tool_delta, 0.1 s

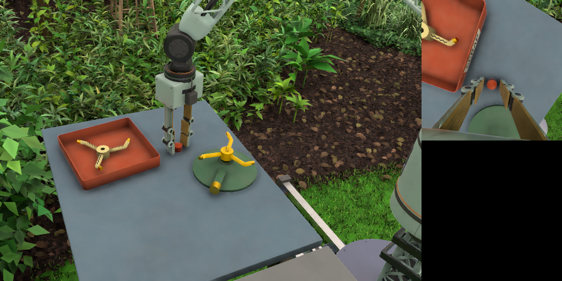R -48 803 1074, 0 100 0, 70 0 71, 49. Base. Camera 833, 4 59 81, 100 -7 0

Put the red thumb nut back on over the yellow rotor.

R500500500500500500460 B500500500
